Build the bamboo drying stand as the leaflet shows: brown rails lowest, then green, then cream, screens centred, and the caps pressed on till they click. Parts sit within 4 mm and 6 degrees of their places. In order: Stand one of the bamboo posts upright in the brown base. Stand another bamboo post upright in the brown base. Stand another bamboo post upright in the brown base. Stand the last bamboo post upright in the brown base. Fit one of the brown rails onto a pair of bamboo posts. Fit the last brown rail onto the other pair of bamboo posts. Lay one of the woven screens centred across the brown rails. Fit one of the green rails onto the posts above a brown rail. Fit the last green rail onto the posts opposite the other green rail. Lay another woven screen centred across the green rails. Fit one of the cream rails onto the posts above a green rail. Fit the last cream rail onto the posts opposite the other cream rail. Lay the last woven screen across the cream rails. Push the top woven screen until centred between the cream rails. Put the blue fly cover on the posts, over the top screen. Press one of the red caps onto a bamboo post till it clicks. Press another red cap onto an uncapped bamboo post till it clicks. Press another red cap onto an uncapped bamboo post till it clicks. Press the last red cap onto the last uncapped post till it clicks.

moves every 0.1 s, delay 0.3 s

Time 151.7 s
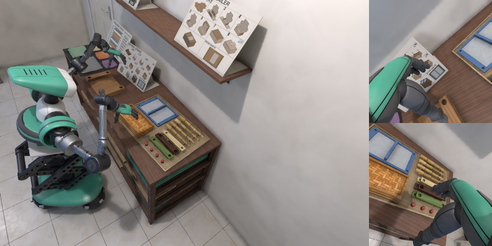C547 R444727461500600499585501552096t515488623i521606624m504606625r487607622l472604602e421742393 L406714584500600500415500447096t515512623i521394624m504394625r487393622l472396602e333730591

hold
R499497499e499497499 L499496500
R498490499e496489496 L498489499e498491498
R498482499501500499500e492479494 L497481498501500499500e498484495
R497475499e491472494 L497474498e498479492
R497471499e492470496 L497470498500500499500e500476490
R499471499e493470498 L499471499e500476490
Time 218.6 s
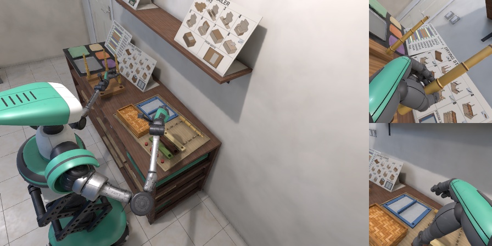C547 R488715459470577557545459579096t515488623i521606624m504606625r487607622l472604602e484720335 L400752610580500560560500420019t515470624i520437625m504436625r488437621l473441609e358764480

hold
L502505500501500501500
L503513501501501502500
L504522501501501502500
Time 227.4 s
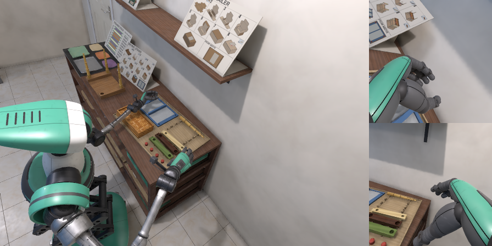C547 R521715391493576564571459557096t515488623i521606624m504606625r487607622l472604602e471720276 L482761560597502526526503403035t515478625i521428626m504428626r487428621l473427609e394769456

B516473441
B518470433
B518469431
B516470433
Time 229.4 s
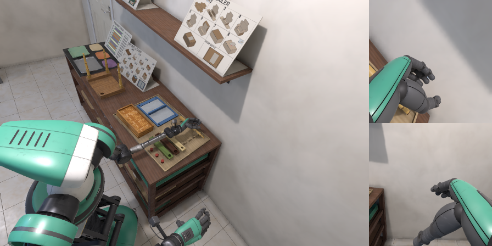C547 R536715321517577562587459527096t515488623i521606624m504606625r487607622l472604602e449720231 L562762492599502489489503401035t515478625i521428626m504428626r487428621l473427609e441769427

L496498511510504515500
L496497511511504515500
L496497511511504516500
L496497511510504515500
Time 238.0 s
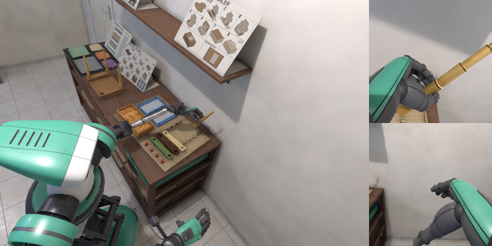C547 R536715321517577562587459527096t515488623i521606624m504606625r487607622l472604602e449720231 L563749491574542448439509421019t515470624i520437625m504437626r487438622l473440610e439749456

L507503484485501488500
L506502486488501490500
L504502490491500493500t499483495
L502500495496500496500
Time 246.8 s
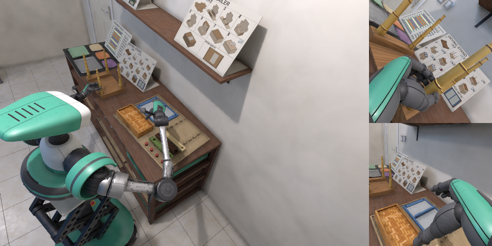C547 R479715472456577547523459588096t515488623i521606624m504606625r487607622l472604602e508720350 L368772585594502534534504406019t515470624i521437625m503437625r487437621l473440610e340760463

Lt500501500i500499500m500499500r500499500l500499500
Lt500501500i500499500r500499500l500498500
Lt499502500i500498500m500498500r500498500l500497500
Lt499502500i500498500m500497500r500497500l500497500
Lt499505500i500494500m500494500r500494500l500493500
Lt500505500r500494500l500488500
Lr500495500l500491500
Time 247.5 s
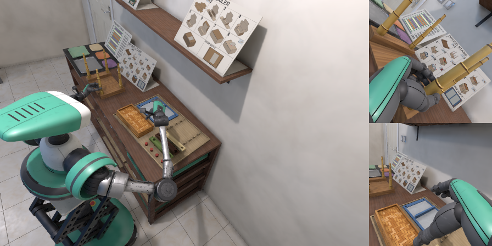C547 R479715472456577547523459588096t515488623i521606624m504606625r487607622l472604602e508720350 L368772585594502534534504406023t516472624i522435626m503435625r487436621l473438610e340760463

Ll500494500
L499499500m501499500
L493499498i499500500
L485498495
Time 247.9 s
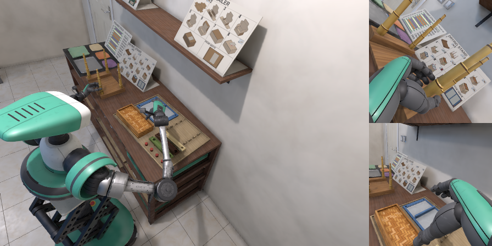C547 R479715472456577547523459588096t515488623i521606624m504606625r487607622l472604602e508720350 L368772585594502534534504406034t515477624i522429626m503429625r487429621l473427610e340760463

L477495491
L473489488
L472480486
L474473486
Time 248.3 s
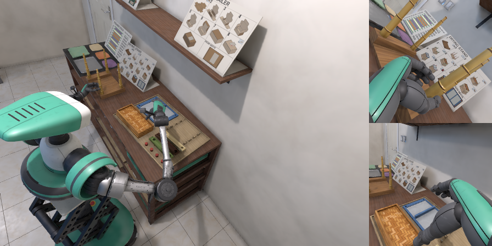C547 R479715472456577547523459588096t515488623i521606624m504606625r487607622l472604602e508720350 L364772583594502534534504406034t515478624i521429626m504429625r487428621l473426610e339760463

L480475488500501500500
L487483491
L494491496
hold
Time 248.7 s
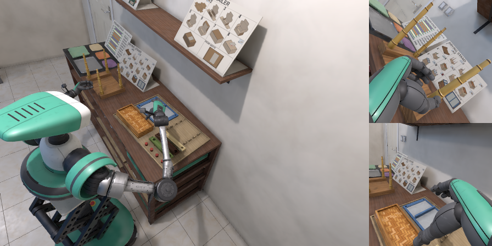C547 R478715472456577547523459588096t515488623i521606624m504606625r487607622l472604602e508720350 L352764578594502534534504406035t515478624i521429626m504429625r487428621l473426610e331763456

L500499500
hold
R500499499 L500499500
R499493499e498497501 L499493500501500500500e503494501
R499483499e496490501 L499484500e508486502
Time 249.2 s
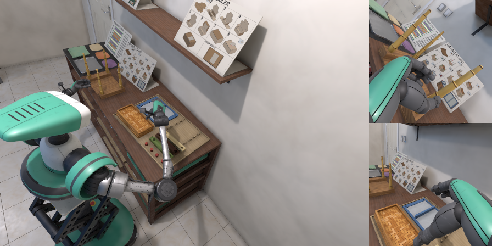C547 R479715472456577547523459588096t515488623i521606624m504606625r487607622l472604602e508720350 L350761576594502534534504406035t515478624i521429626m504429625r487428621l473426610e327763454

R499475499e495483502 L498475500e510478502
R500474499e495480502 L498474499e510476502
R500477500e495481501 L499477499e508476501
R501483501e495482500 L500484500e508476501
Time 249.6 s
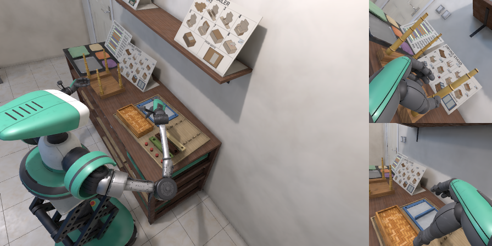C547 R478710472456577547523459588096t515488623i521606624m504606625r487607622l472604602e507719351 L350756576594502534533505406035t515478624i521429626m504429625r487428621l473426610e329760455

Re496489499 Le507483501
R501500501
hold
hold
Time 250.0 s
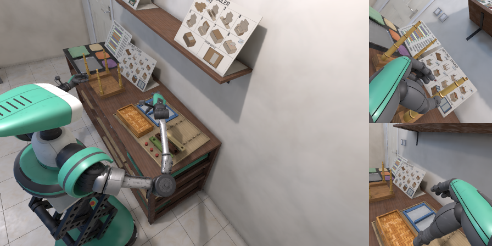C547 R478701471456577547523459588096t515488623i521606624m504606625r487607622l472604602e505711351 L349747576594502533533505406035t515478624i521429626m504429625r487428621l473426610e332751455

hold
hold
Lt500502501i500497501m500502499
Lt500510502i499487502m500513492r500507497l500503499
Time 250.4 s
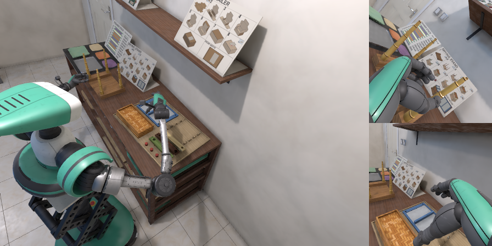C547 R479702472456577547523459588096t515488623i521606624m504606625r487607622l472604602e505710351 L350748576594502533533505406035t515478624i521429626m504429625r487428621l473426610e333749456

Lt500522501i497476501m501524475r502525482l503519493
Lt500528499i495472498m501523461r503532460l507534475
Lt500525497i495479496m502515463r502522453l506531458
Li497489497m501505475r501508467l503515459
Lm500501489r500500484l501503477
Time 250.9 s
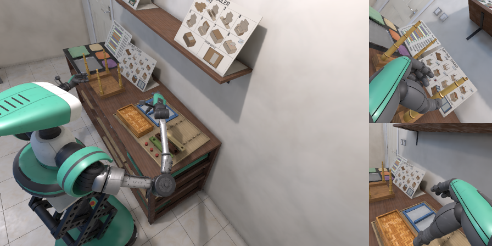C547 R478702472456577547523459588096t515488623i521606624m504606625r487607622l472604602e505710351 L350748576594502533533505406044t515488626i520416628m504442616r488438616l473432608e333749456

Lm500500495l500499491
Lm500500498r500499496l500499497
Lr500500498
Lr500499499
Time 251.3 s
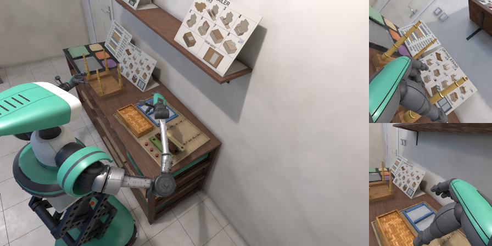C547 R478702472456577547523459588096t515488623i521606624m504606625r487607622l472604602e505710351 L350748576594502533533505406070t515511623i515395624m506457578r490461571l479462565e333749456

L502499499499500501500t500492501i500504501
L506499496499501504500t500486501i500509501
L512499492500502508500t500485501i500512501
L520498487500504513500t500487500i500507499
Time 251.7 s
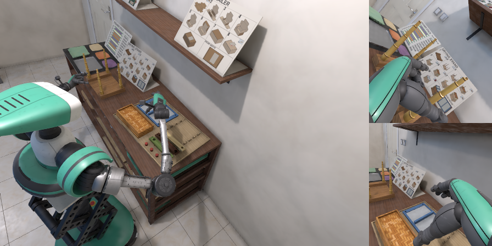C547 R478702472456577547523459588096t515488623i521606624m504606625r487607622l472604602e505710351 L350748576594502533533505406071t515512623i515396624m506457575r490460566l479461560e333749456

L526497483500505516500t500487500
L529496482500506518500t500486500i500505499
L529497482499506518500t500487500i500511500
L529497482499506518500t500496500i500512500
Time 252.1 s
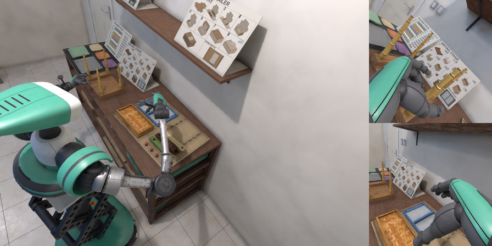C547 R478702472456577547523459588096t515488623i521606624m504606625r487607622l472604602e505710351 L354748573594512531530507405048t515497624i515410627m506457575r490460566l479461560e332750453

L529498481500506518500t500498500i500511500
L529497481500506519500t500499500i500505500e493498498
L529497481499506519500i500504500
L529497482499506518500t500501500
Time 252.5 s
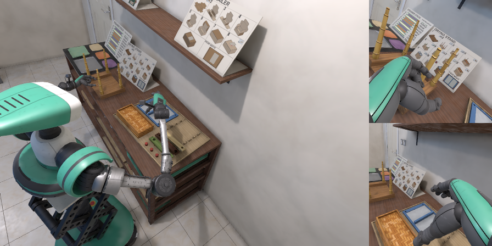C547 R478702472456577547523459588096t515488623i521606624m504606625r487607622l472604602e505710351 L367748565589540522519513403029t515483624i515421625m506457575r490460566l479461560e327752448

L529498482500506518500t500495499i500507499m500500498r500500499l500500499
L529499482500506518500t500498500i500501500m500500499
L530500481499506519500t500494499i500505499
L530502481499506519500t500501500i500498500
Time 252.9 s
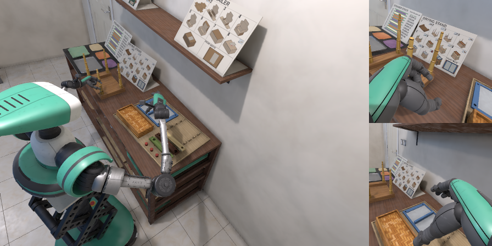C547 R478702472456577547523459588096t515488623i521606624m504606625r487607622l472604602e505710351 L378748558577562515507515401026t515482624i515426626m506457575r490460566l479461560e324751448

L530506482499506518500r500500501l501500500
L529510482500506518500
L529514482500506518500
L529516481499506518500m500500501
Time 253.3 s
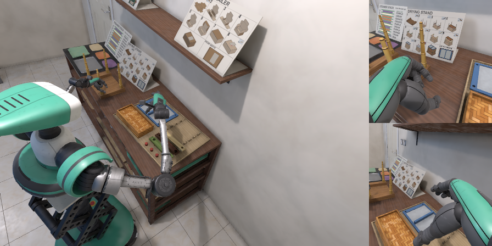C547 R478702472456577547523459588096t515488623i521606624m504606625r487607622l472604602e505710351 L390749550559581508495514401021t515478624i515428625m506457573r490460565l478461559e323748452

L530520481499506519500
L530524481499506519500
L530527482500505518500
L530530482500505518500
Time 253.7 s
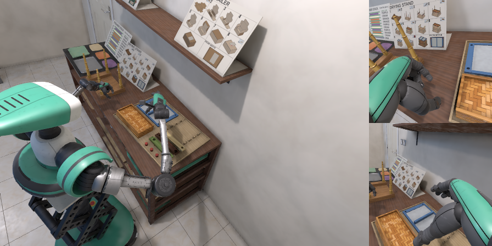C547 R478702472456577547523459588096t515488623i521606624m504606625r487607622l472604602e505710351 L401755543536593503483510402023t515480624i515427625m506457574r490460566l479461559e326746457

L527529483499505517500
L521524486499504513500
L514516491500503508500
L507508495500502504500
